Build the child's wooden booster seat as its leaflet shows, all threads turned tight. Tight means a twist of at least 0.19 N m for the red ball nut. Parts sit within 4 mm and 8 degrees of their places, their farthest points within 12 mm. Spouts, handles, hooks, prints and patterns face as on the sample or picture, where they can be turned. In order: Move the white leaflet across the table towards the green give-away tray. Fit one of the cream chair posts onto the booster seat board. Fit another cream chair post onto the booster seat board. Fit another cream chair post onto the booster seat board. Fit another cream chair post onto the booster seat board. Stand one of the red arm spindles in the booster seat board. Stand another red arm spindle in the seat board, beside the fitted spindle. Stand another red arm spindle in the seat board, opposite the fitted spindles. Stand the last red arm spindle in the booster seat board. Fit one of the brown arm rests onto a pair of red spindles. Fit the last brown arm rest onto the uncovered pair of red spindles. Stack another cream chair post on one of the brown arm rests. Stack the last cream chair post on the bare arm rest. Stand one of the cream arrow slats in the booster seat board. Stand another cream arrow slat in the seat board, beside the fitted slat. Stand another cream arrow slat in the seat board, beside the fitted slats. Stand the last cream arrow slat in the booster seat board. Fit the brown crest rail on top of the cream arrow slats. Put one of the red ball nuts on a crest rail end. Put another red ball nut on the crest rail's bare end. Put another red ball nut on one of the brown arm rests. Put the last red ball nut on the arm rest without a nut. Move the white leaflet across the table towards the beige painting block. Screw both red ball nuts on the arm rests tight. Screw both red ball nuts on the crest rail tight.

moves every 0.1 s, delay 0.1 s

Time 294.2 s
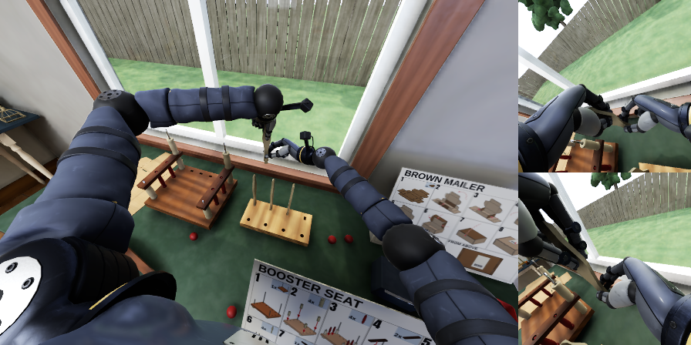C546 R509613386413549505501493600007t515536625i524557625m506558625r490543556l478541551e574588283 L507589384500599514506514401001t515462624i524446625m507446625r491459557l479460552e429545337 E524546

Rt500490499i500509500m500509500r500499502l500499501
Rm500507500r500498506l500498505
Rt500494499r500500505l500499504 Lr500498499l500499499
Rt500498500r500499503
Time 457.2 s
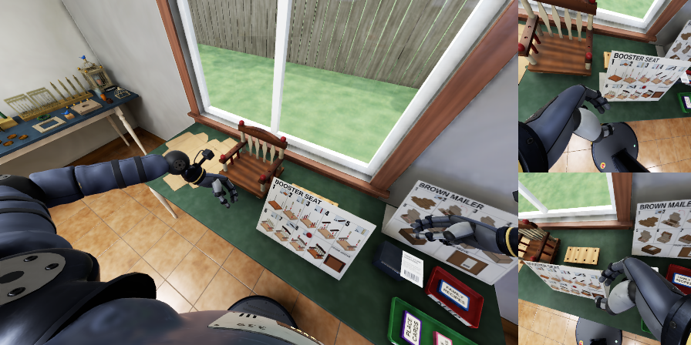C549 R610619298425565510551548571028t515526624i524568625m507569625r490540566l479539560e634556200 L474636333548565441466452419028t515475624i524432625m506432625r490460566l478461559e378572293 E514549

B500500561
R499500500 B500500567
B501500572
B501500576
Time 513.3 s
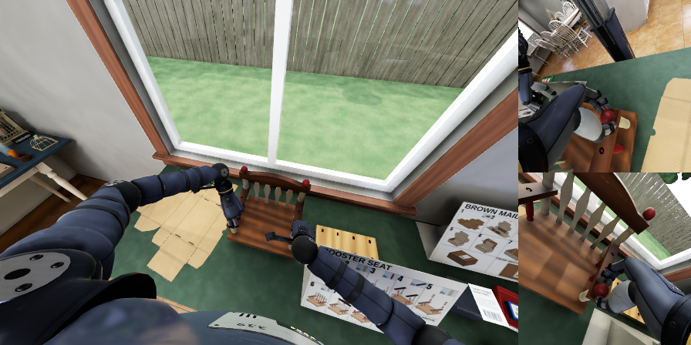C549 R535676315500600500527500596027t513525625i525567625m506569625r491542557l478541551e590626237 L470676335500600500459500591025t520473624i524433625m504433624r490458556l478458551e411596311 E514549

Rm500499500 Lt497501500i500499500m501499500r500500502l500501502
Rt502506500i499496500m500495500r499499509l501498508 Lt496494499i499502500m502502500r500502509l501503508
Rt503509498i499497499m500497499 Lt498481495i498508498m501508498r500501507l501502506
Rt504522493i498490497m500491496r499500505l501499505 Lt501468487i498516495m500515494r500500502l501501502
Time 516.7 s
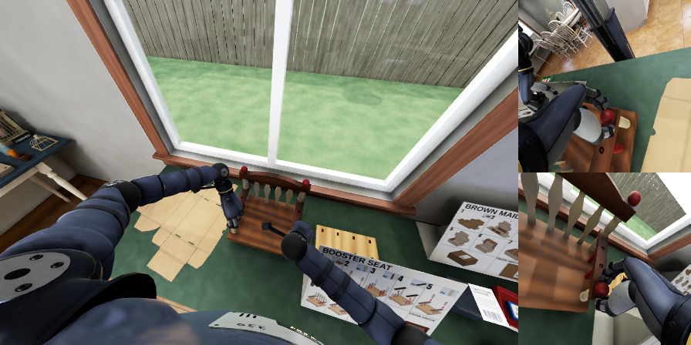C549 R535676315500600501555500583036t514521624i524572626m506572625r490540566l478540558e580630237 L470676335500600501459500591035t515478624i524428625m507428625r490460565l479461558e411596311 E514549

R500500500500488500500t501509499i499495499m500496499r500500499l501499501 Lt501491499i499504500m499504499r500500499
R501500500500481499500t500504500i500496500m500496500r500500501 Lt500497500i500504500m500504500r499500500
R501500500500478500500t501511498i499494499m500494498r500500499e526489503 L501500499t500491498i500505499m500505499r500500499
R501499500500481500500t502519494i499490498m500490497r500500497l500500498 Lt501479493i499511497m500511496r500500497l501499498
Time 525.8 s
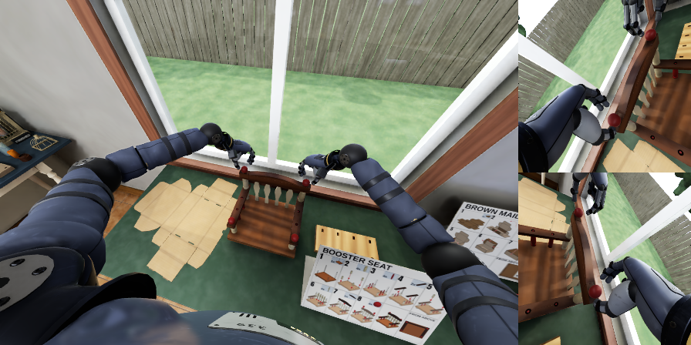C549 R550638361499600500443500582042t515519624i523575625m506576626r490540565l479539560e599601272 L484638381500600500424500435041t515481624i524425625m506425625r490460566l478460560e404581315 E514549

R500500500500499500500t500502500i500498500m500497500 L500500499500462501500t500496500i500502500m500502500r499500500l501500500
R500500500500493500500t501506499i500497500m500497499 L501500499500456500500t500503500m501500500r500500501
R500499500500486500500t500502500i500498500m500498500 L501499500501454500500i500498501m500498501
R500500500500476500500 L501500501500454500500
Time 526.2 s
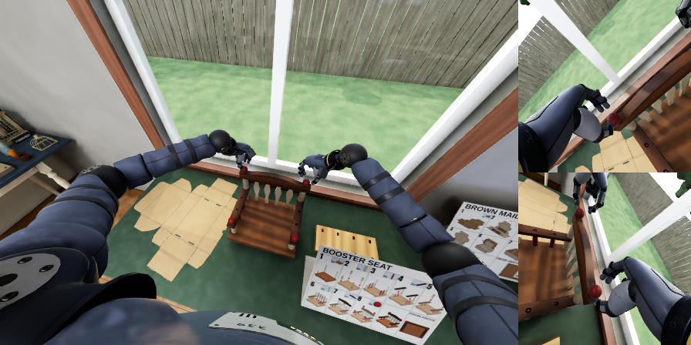C549 R550638361499600500439500579038t515521624i523574625m506574625r490540565l479539560e599601272 L484638381500600499464499407032t515475624i524428625m506428625r490460565l479460559e407586315 E514549

R501500500500467500500 L501500501500455500500
R500500501500464500500t500499500 L500501500500455501500
R500499501501464500500 L500501500499456501500e541508510
R500499500501471500500 L500500499499464501500
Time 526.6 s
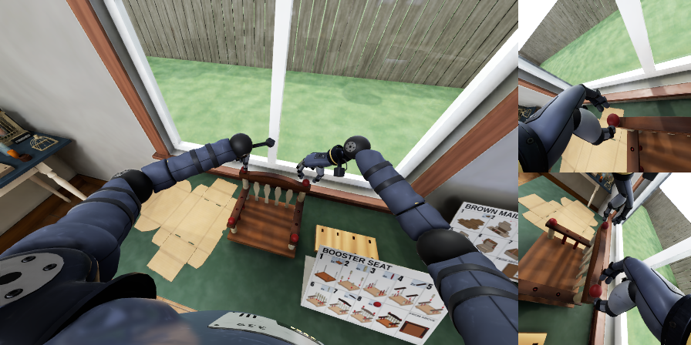C549 R550639361499600499411500545037t515521624i523573625m506573626r490540565l479539560e596596279 L484638381501600500532500405037t515479624i523427626m506427625r490460566l479460560e420593317 E514549

R500500500501479500500 L500500499500474501500
R499502499500486500500 L500503498500484501500
R499504499500492499500 L500504499500491501500
R500505500500494499500 L500506499499493500500
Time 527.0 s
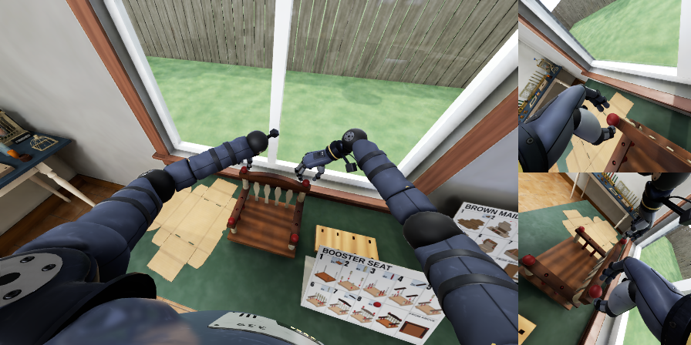C549 R549639361499600500401499512037t515521624i523573625m506573626r490540565l479539560e590591285 L484639381500600500568500427038t515479624i523427626m506427625r490460566l479460560e432595319 E514549

R500506500500493500500 L500507499499493500500
R500507500500493500500 L500507499500493500500
R500508500500493499500 L500507499501493500500
R499507500500493499500 L499507499500493500500
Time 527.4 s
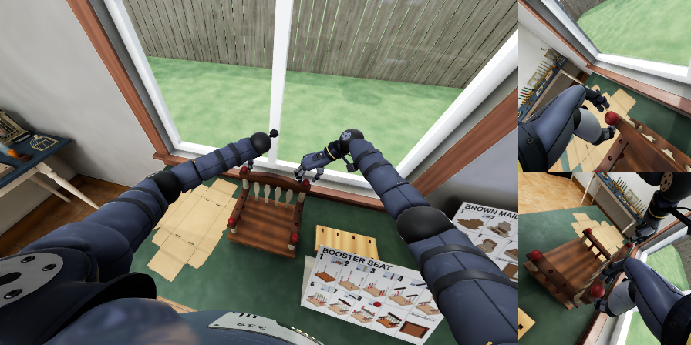C549 R549642361500600500400500500037t515521624i523573625m506573626r490540565l479539560e585590288 L484642380500600500577500436038t515479624i523427626m506427625r490460566l479460560e436597319 E514549

R500506500500493500500 L499506500500493500500
R499506500500494500500 L500506500500494500500
R500505500500495500500 L500505499500495500500
L500503499
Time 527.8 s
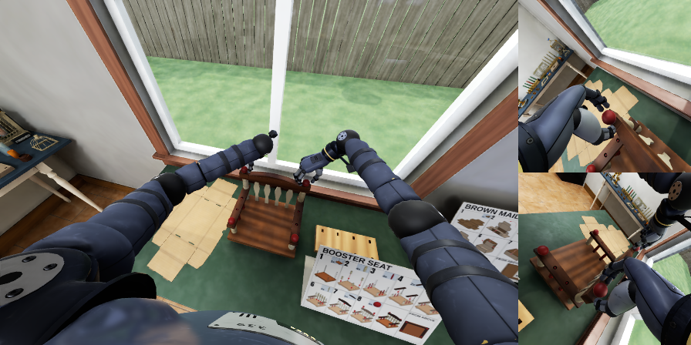C549 R549645361500600500400500491037t515521624i523573625m506573626r490540565l479539560e582589290 L484645380500600500582500443038t515479624i523427626m506427625r490460566l479460560e439598319 E514549

R500500499500499500500
R500500499
Rt500504500i500495500m500494500 Lt500496500i500506499m500505500
hold
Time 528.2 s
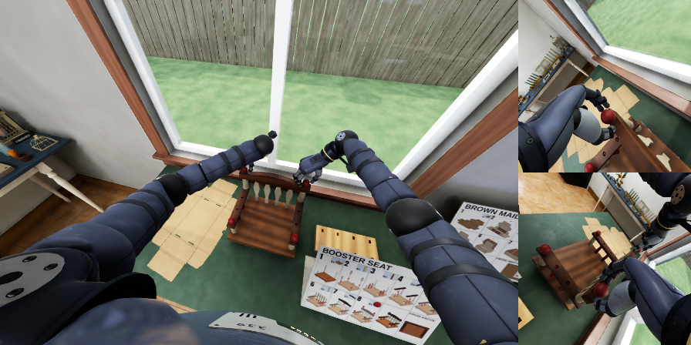C549 R549645361500600500401500488037t515521624i523573625m506573626r490540565l479539560e581588291 L484646380500600500583500445038t515479624i523427626m506427625r490460566l479460560e439598318 E514549

Rt500504500i500495500m500494500 Lt500496500i500506500m500505500
Rt500504500i500497500 Lt500497500m500503500
Rm500497499 Lt500497500i500499500
Rt501514496i499493498m500492497r500500499l500500498 Lt500498500i500502500
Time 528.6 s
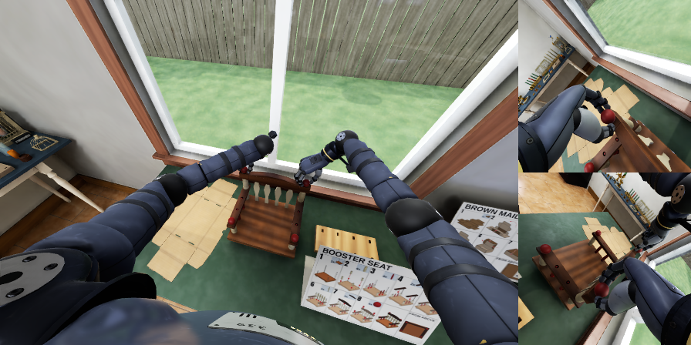C549 R549646361500600500401500488027t515525624i523567625m506567626r490540565l479539560e581588291 L484646380500600500583500445027t515475624i523433626m506433625r490460566l479460560e439598318 E514549

Rt502525492i499488496m499488495r500500497l500500497 Lt501487497i499507498m500506498r500500498l500500498
Rt502522493i499490497m499490496l501500497 Lt502476492i499514496m500512495r500500497
R499499500500504500500t502520494m499489496r500500497l501501497 L500500500500504500500t502474490i498514495m500513494l500500497
R499499500500512500500t502516496i499492498m500491497r500500497 L500499500500512500500t502476492i498514496m500512495r500500497
R499499500500523500500t501512497i499494499m500494498l500500498 L500499500500524500500t502479493i498512496m500510496r500500497l501500498e474496499
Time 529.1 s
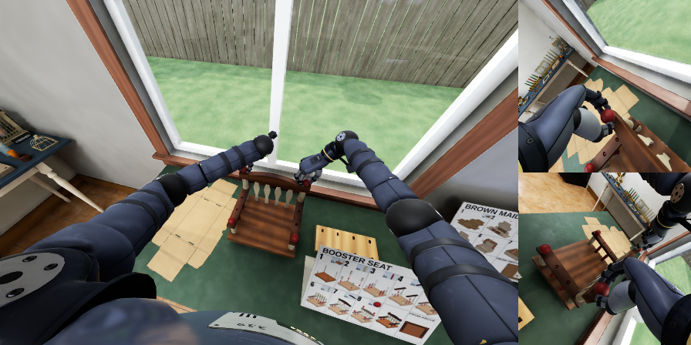C549 R549646361500600500400500491022t515528624i524565625m506565625r491540562l479539556e582589290 L484646380500600500582500443022t515472623i524434625m506435624r490460564l479460557e439598318 E514549

R500499500500535500500t500510497i499496499m500495498r499500497l500500498 L500499500500537500500t502481494i499512497m499509497r500500497l501499498
R500500500500543500500t500508498i499497499m500496499l500500498 L500499500500545500500t502485496i499509498m499507498r500500497l501499498
R500500500501546500500t499506499i499497499m500497499r500501497l500501498 L500499500500547499500t502489497i499507498m500506498r500500497l500500498e455488492
R500500500501546500500t499507499r500501498l500501498 L500499500500548499500t501492499i499506499m500504499l500500498
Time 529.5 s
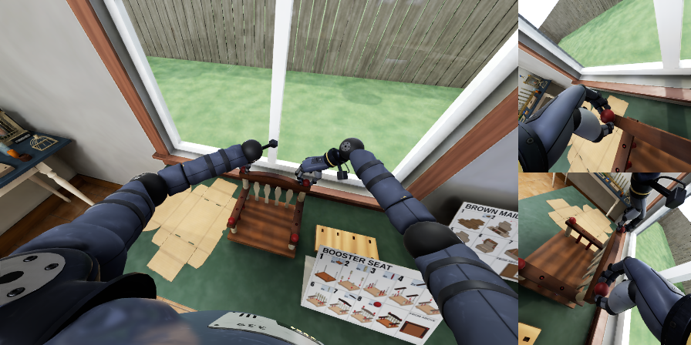C549 R549645361501600500408501538023t516527624i524565625m506565625r490540559l479540554e593597280 L484645380499600500543500410022t515472624i524434625m506435625r491460560l479460555e424596317 E514549

R500500500500545501500t499509498i499496499m500495498 L501499500500548500500t500495499i500505499m500503499r500499497l500500498
R500500500500545501500t500510497r500501499l500501499 L501500499500547500500t500496499m500502499r499499498
R500500500500545500500l500501499 L501500499500546499500t500497499i500504499r499498499l500499499e477480497
R500499500500543500500t500509498i500496499m500496499r500501499 L501500499500544499500t500499499i499503499m500502499r499499501l500500501e484475503
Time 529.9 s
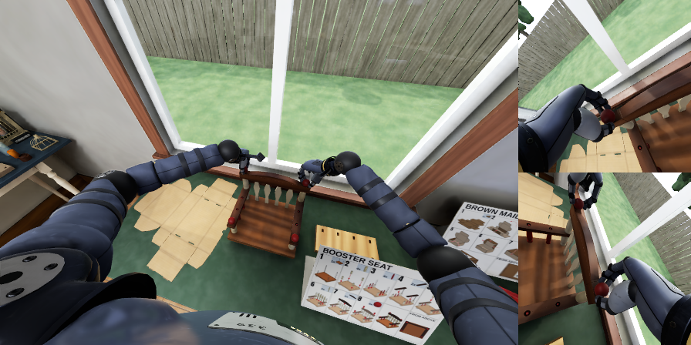C549 R549645361500600500453500588024t515527624i523566625m506565625r490541557l478541552e597604270 L484645380499600500472500404024t515473624i524433626m506434625r490459557l479460552e409589314 E514549

R500499500501538500500t501511498i500495499m500495498r499501499 L500500499500539499500t501497499i499504499m500503499r500499502
R500499500501534500500t501514497i499493499m500493498 L500499500500535499500t501493499i499505499m500505499r500499501
R500499500500533500500i499494499r500501499 L500499500500535500500t502487497i499507498m500507498l500500499
R500500500499534500500t501512497e475505510 L500499500500535500500t502483496i499509498m500509497r500499498l500499499
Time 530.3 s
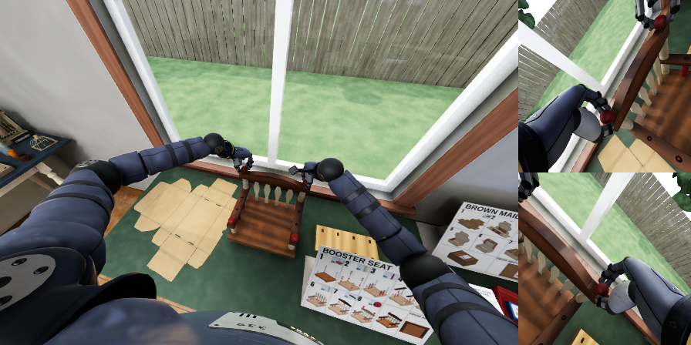C549 R549645361500600501510499599023t515527624i524565625m506565625r490542556l478542551e590610269 L484645380500600500422500437024t515473624i524434625m506434625r490458559l478460553e405582315 E514549

R500500500499535500500t500507498i499497499m500496498 L500499500500536500500t501487497i499507498m500507498l500499498
R500500500499538499500t500505499i500498499m500497499r500500501 L500499500500540500500t500490497m500506498r500499498
R500500500499542499500t500504499r500500502l500500501 L500500499500544500500t499493499i499506499m500505499
R500500499500537499500t501503500i500499500m500498500r500499503l501499502 L501499499500539499500t499495499i499504499m500504499
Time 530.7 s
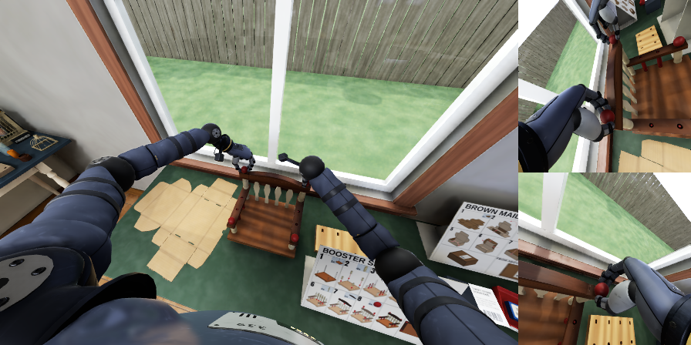C549 R549645361500600500560500580024t514526624i524565625m506565625r490543556l478542551e577612274 L483645381499600500401499488022t516472624i524435625m506435625r490457557l478459551e413583319 E514549

R500500499500526499500 L501499499500528500500t499497499i500503499m500503499
R500500499499507500500t501502500m500499500r499500500l501500500 L500499499500509500500t500498499i500501499m500501499
R500500499499487500500t500500499i500500499m500500499r500500498l500500499 L500500499500489500500t500499500i500499500m500499500
R500500499499468500500t500498500i500502500m500502500e531502488 L500500499500471501500t501500500i500497500m500498500
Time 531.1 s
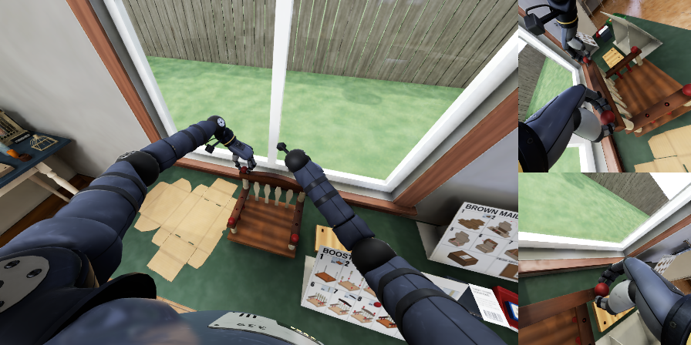C550 R549645361500600500583500556025t514525625i524565625m506565626r490542558l479541552e569612277 L484645380500600500403500525024t515474624i524435625m506435625r490457556l478459551e422583322 E514549

R500500499500455500500t500497500i500504500m500503500r500500499l499501499 L499499499500459501500t501502500i500496500m500496500
R500500499500454500500t500498500i500503500l500501499 L500500499500457500500e465494486
R500500499500458500500 L501500499501461499500t500501500
R500499500500460500500t500501500i500501500m500502500r500498502l500500502 L501499500501464499500i500499500m500499500r500500501
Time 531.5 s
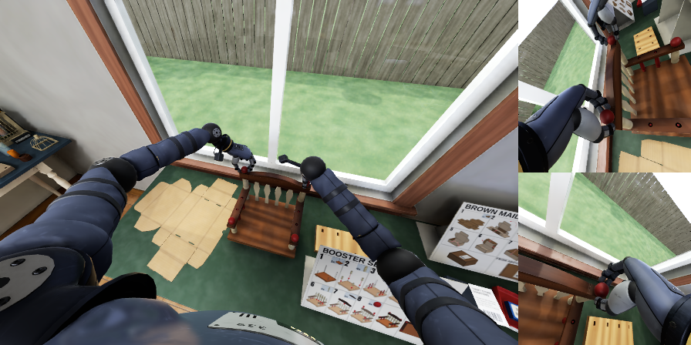C549 R549646362501600500542500591030t514523624i524568625m506568626r490542557l478542551e582612272 L484646380499600500403499475029t516475624i524431625m506431626r490457556l478459551e410583318 E514549

R500500500500461500500r500499506l501498505 L500500500500465499500r500500503l501502503e489501493
R500500500500462501500t501501500m500501499r500499506l500499503 L500500500499466500500t499500500r500502506l501502505
R501500500499461501500l501498505 L500500500499465500500r500504505l501502505
R501500500499458501500r500500502l500499504 L501500500500461500500t499501500r500502505l500500502
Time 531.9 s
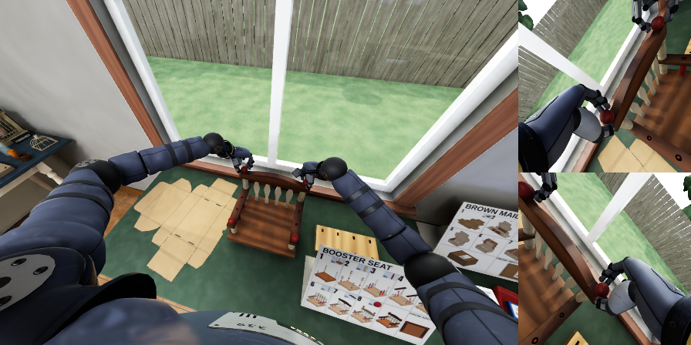C549 R549645361501600500477500597031t515524624i524569625m506570625r490541562l478540555e596606269 L484645380499600500434499425031t516476624i524430625m506430626r490458561l479461555e405583315 E514549

R501500500500456501500r500500502e511479512 L500500501501458500500m501500500r500501503l500500502
R501499501500455501500r500500502 L500500501501458500500l500500502
R501499501500454500500r500500502l501500501 L500500501500458500500r500500502
R499499501500453500500 L500501501499457500500l500500502
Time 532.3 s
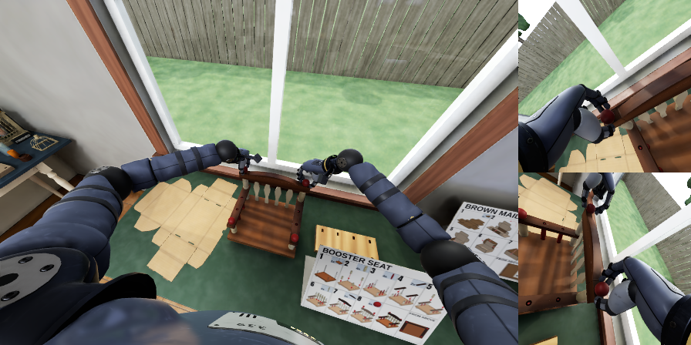C549 R549646361501600500427501568031t515524624i524569625m506570625r490540564l478539559e598599274 L484645380500600501482501402031t515476624i524430625m506430626r490460564l479461557e409588315 E514549

R499499501500451501500r500500501 L499501500499455501500
R499499500500457501500e469474534 L499500500500453501500e542510510
R500499500500468500500 L500501500500452501500m500501500
R501499500500481500500t500505499i500499500m500499500 L500500500499459501500t500496499i500502500m500503499
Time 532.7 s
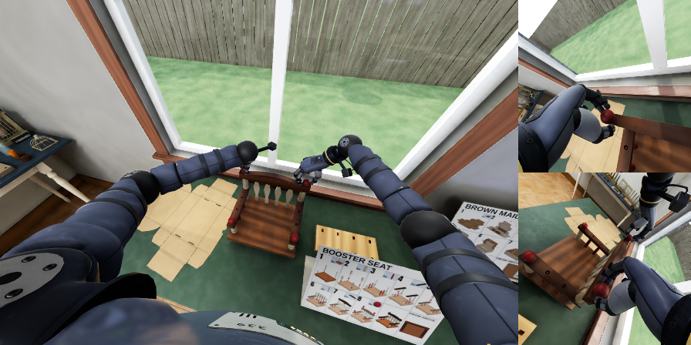C549 R549646361500600500400500500031t515524624i524569625m506570625r490540566l479539559e585588289 L484645380501600501556501417031t515476624i524430625m507430626r490460566l478461559e430595318 E514549

R500500499500492500500t501518495i499492498m500492497r500500498l500500498 L500500498499470501500t501482495i499508498m499509497r500500498l501500499
R501500499500504499500t503532488i498484495m500485494r500500497 L500500498500487501500t500494499i499502500m500503499r499500500l501500500
R499500499500514499500t505539482i498481493m499482492r500500497l501500497 L500500499500507500500t502481495i499508498m499508497r500500498l500500499
R499500499500526500500t505536484r500500497 L499499500499526500500t504468487i498515495m499515493r500500497l500500497e474495499
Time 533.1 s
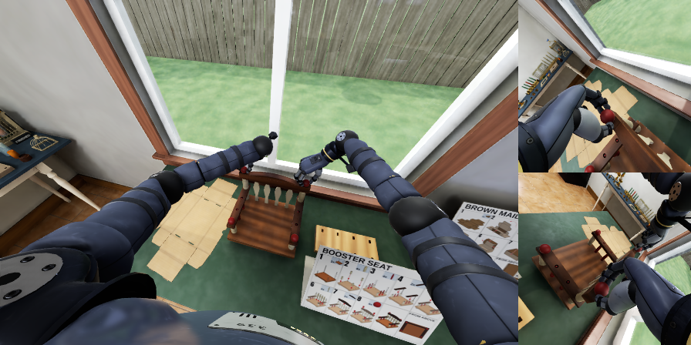C549 R549646361500600500400500495022t515529623i524566624m506566623r490540564l479539558e585589289 L483646380500600501580501440024t515472623i523433625m506433624r490460565l479461559e435597319 E514549

R499500500500537500500i497482494m500484494r500500497l501501498e534518471 L499499500499540500500t505464484i498519493m499518492
R499499500501543500500t504533486i497483495m501486495l500500498 L499499500500546500500t504466485i498518494r500500497
R499500500501544500500t503528489i498487496m501488496r500500497l500500498 L499499500500546500500t503470488i498516495m500516494r500500497l501499498
R498500500500544501500t501520493i498490497m500492497l500500498e515516476 L499499500500546500500t502476491i498512497m501512496l501499498e461485492
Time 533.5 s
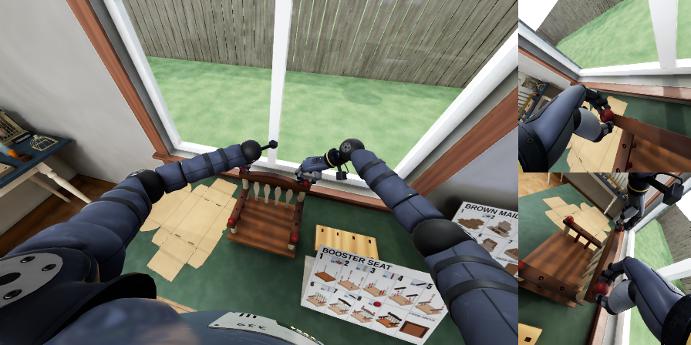C549 R550645362501600500413501549021t516530623i524566625m506566624r490540561l479540555e599595277 L484646380499600500532500405020t515470623i524434625m505435624r490460561l479461556e419593317 E514549

R498500500500544501500t501513497i498494499m500495499r500501497l500501498e504519480 L500499500500546499500t501482494i498509497m501509497r500499497l501499498
R499500500500544500500t500507499i499497500m500498500l500501498 L500500500500546499500t500490497i499505499m501506498r500499497l500499498
R499500501500544500500t501505499i499499500m500499500r500501498l500501498 L500500500500547499500t500494499i499503499m500504499l500500498
R499501501500542500500t501503499i499500500m500501500r499501499l500501499 L500500500500544499500t500498500i500502500m500502500r500499498l500499498e485478502
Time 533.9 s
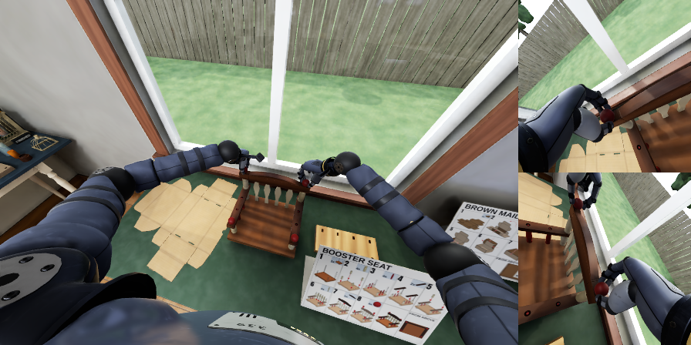C549 R549645361500600500461500592023t515528624i524566625m506566625r490541558l479540552e599603270 L484646380499600500464499407022t515471623i524433625m506434625r490459558l479459553e406585315 E514549

R500501501500538500500t502502499i500501500r499501500l500500501 L500500500500539499500
R500500500500535500500t502503499r500500502 L500500500500535500500t501495499m500504499r499498500l500499500
R500501500500533500500t502509498i500497499m500497499l500499502 L500500500500534500500t501494498i499503499m500505498r499498500
R500501501500533499500t502516496i499493498m500493498r500500501 L500500500500535499500t500493498i499504499m500506498r499499499
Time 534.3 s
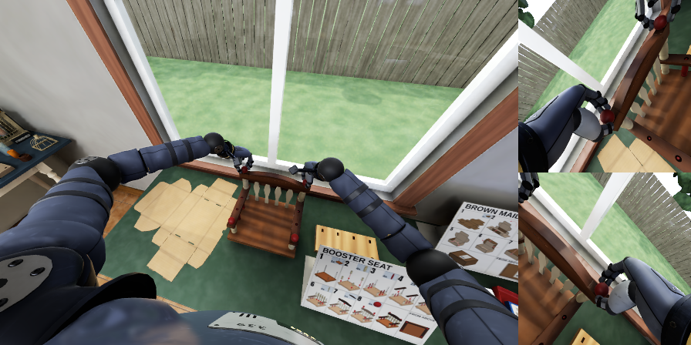C549 R549645361499600501516500599025t515527624i524567625m506567625r490541558l478541553e590609271 L483645380499600500418499442024t515472624i524433625m506434625r490458557l478458552e406580317 E514549

R500501500499533499500t503524492i499489497m499489496r500501499l500501500e475502513 L501500499500535499500t500492498l500500499
R501500500499536499500t503525492l501501498 L501500499500538500500t500489498i499506499m500507498
R501500501499541499500t503523492i499489497m500489496r500501498 L501500500500543500500t501485496i499508498m500509497
R501500500499538500500t503521493i498491497m500490496l500501498 L501500499500539500500i499507498m500508497
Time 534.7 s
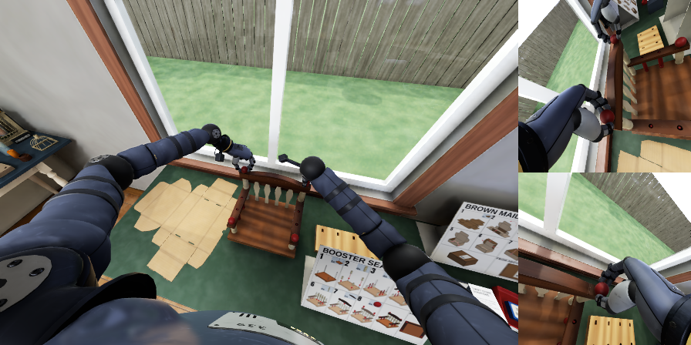C549 R549645361500600501557499582022t515529624i524565625m506566624r490542558l478541553e581610275 L484646381499600500401499486023t514472624i523434625m506434625r489457556l478458551e412582319 E514549

R501500500499529500500t503518494i498493498m500492497 L501500499501530500500t501488497i499505499m500507498
R501500500499517499500t503515496i499495499m500494498r499501499e484494510 L501499499500518500500t501491498i500503499m500505498r500499500
R501500499499507499500t503512497i499496499m500495498 L501499499500507500500t501492499m500504499
Rt502510498i500497500m500496499 Lt501494499i500502500m500503499
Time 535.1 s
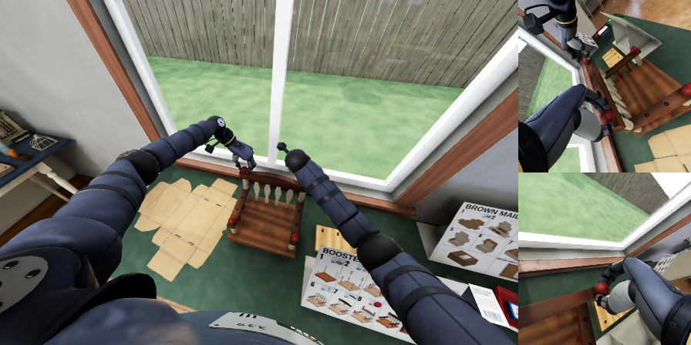C549 R549645361500600501587500549022t515528624i524565625m506566625r490543556l478542551e570609280 L484646380500600500405500532023t514472624i524435625m506435625r490457556l478458551e426582324 E514549

Rt502509498i499498499m500497499 Lt501495499i500501500r500501501l501501501
Rt501507498 Lt501496499i499500500m501502499r500501502
R501501500499494500500t501503499i500499499m500499499 L500500499500494501500t500498500i500500499m500501500r500500501l500500501
R501501500499484500500t500499500i500499500m500499500 L500500499500485501500t500499500m499500500r500499499l500499499
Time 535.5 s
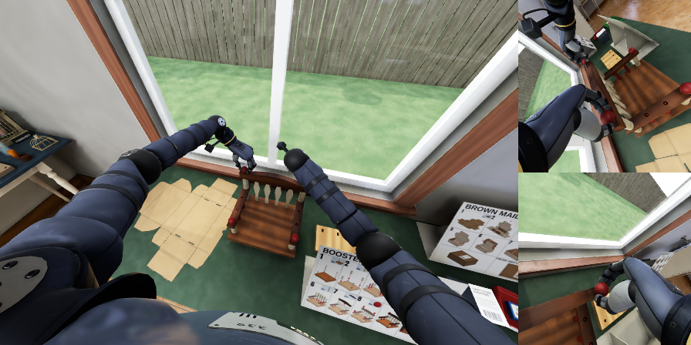C549 R549645361500600501587500549023t516528624i523566625m506566625r489543556l478542551e569609280 L484645380500600500405500532024t514474624i524435625m506435625r490458557l478459552e426582324 E514549

R501500499500471500500t500499500i500502500m500502500 L500500500500474500500t500501500i500499500m499498500e470500488
R501500499500459500500t500498500i500503500m500503500 L499500500501463500500t501502500i500497501m500497500
R500500499500455500500i500503500e541497484 L500500499501459500500t501503500m500497500
R500500499500458500500m500501500 L500499499500461499500i500498500
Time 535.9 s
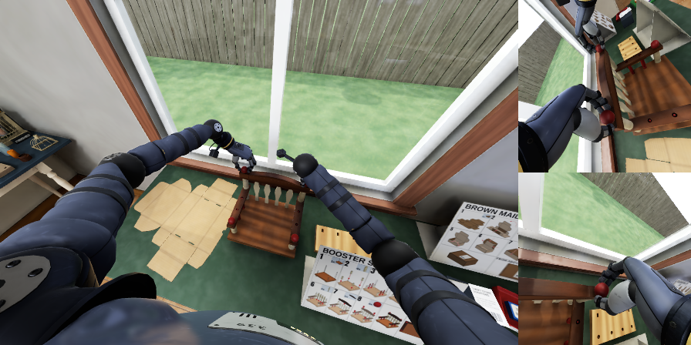C549 R549645362500600500560500580027t516525624i523567625m506568625r489543556l478542551e580610275 L484646380499600500400499495027t514475625i524433625m505433626r490457556l478458551e414582320 E514549

R501500500500462500500t499499500r500499501l500500501 L501500500500464499500m500498500r500500501l500501501
R501500500500463501500r500498503l501498503 L501500500500466500500m501499500r500501502l500502504
R500500500500463501500m500501500r501497504l501497504 L500500500500467500500t500499500r500502506l500501503
R500500500500464501500i500501501m500501501r500499506l500499504 L500500500500467500500i500499500r500501504l501501505
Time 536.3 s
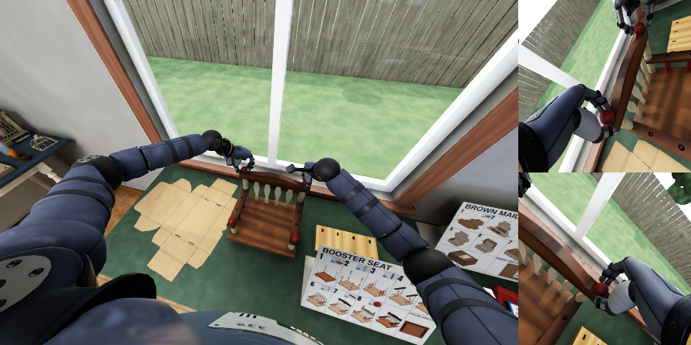C549 R549646361501600500504500600030t515524624i524569625m506569625r490542557l478542552e594606271 L484646380499600500418500443032t514477625i524431625m506430626r490457557l478459552e405579317 E514549

R501500500499462500500r500500504l500500502 L500500500500464500500t501499500
R501500500500458500500r500500503l500500502 L500499501500461499500r500500502l500500503
R501500500500456501500r500500502e507478514 L500500501500460499500l500500502
R501500501499457501500r500500502l501500502 L500501501500460500500r500500502
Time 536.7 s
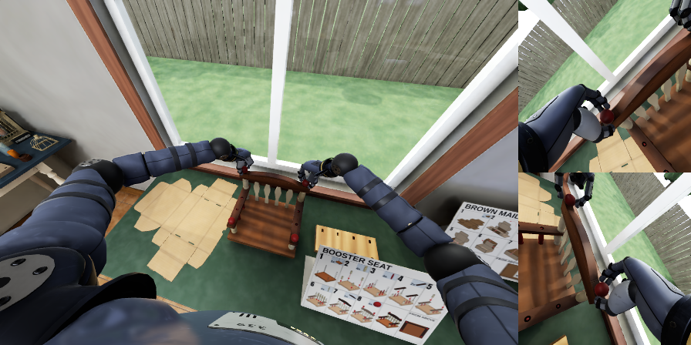C549 R549646361501600500440501580031t515524624i524570626m506570626r490541563l478540556e601597273 L484646380500600500466500406032t515476625i524430625m506430626r490459562l478460557e408585316 E514549

R501499502499456500500r500500502 L501500501500459501500r500500502
R499499501500454501500r500500502l501500502 L500500500500457501500r500500502l501500501
R499499500500453501500 L499501500500455501500
R499499499500460500500 L499501500499453500500r500501501
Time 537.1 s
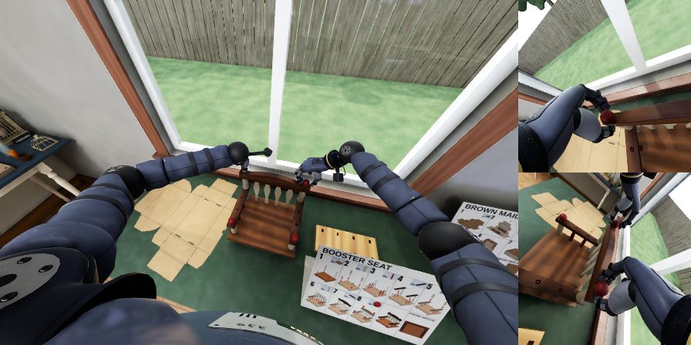C549 R549646361500600500403500525031t515524624i524570626m506570626r490541566l479540558e591591285 L484645380500600501528501404032t515476625i524430625m506430626r490459564l478460559e421592318 E514549

R499499500500471500500t500503500i500496500m501496500l500499501 L500500500499453500500t500496500i500503501m500504500r500501501l500501501e545508509
R500500500500484500500t500504499i500497499m500497499 L500500499499462501500t500494499i500501500m500503499
Rt501517496i499491498m500492497r500500498l500500499 L501500499499474501500t501482495i499508498m500509497r500500499l500500499
R501499499500507499500t503530489i498486495m499487494r500500497l501500497e511501495 L500500499499494501500t503470489i498514495m499514494r500500497l501500497
